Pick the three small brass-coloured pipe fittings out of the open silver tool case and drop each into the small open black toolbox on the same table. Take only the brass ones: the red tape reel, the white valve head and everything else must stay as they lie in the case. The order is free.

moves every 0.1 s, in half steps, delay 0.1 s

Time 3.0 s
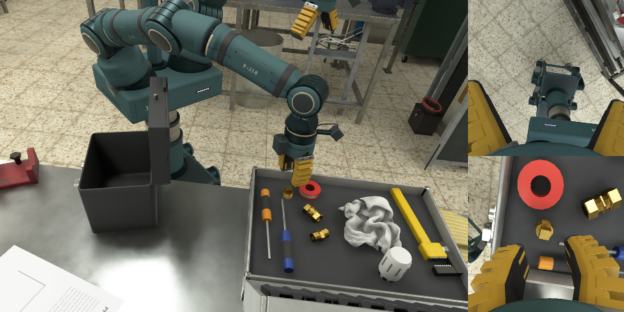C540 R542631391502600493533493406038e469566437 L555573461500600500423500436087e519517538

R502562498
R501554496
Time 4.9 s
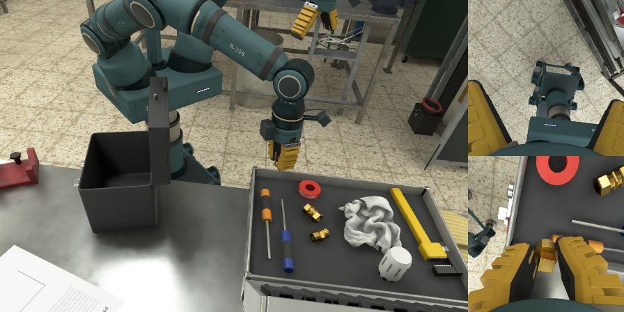C540 R534622396502600493533493406019e460552437 L555573461500600500423500436087e519517538

hold
hold
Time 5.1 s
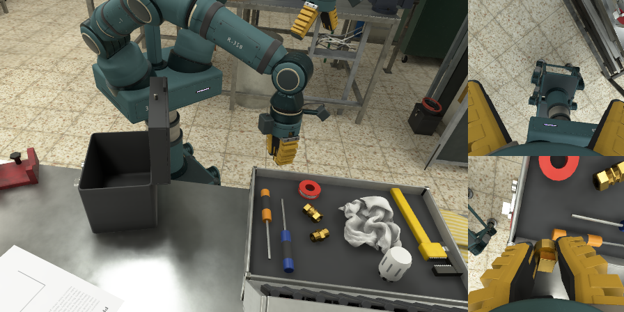C540 R533620396502600493533493406019e460551437 L555573461500600500423500436087e519517538

R487474504
R471448511
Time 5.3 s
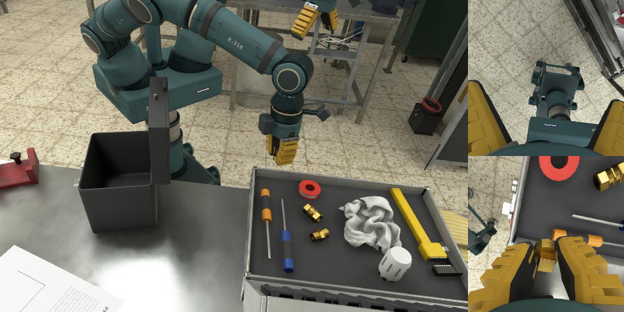C540 R533620396502600493533493406019e460551437 L555573461500600500423500436087e519517538

R455424513500502498500
R440416515500504500500
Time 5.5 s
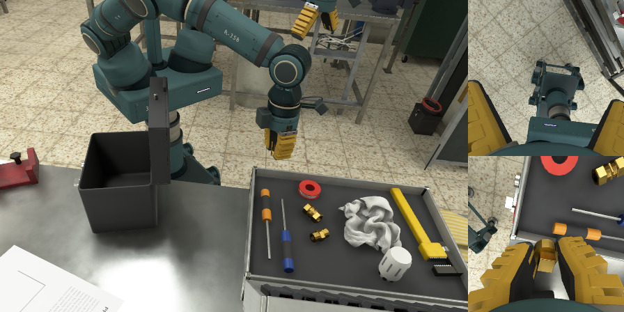C540 R531615397502600493533493406019e456547438 L555573461500600500423500436087e519517538

R430414513502506500500
R422418511504510501500
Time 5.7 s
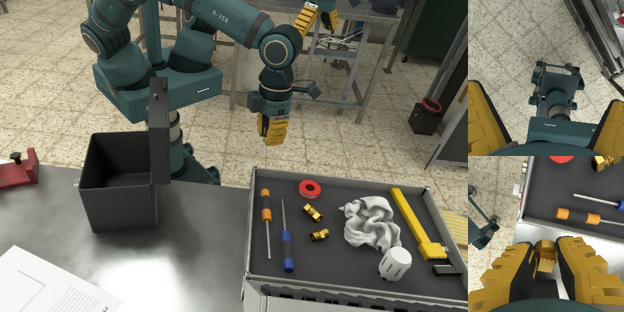C540 R524606399503600493532493406019e450540440 L555573461500600500423500436087e519517538

R415424508504512501500
R411432505502512502500
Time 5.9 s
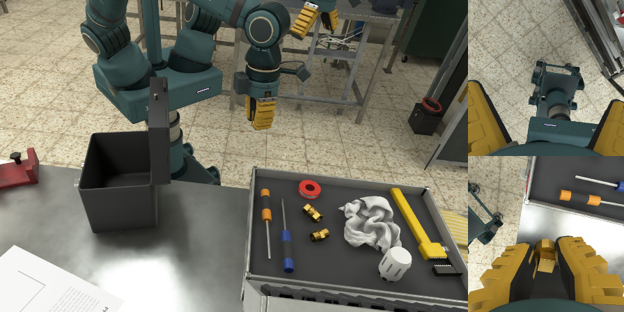C540 R516597400503600494529493405019e442533442 L555573461500600500423500436087e519517538

R406440502502512502500
R402446499504512503500
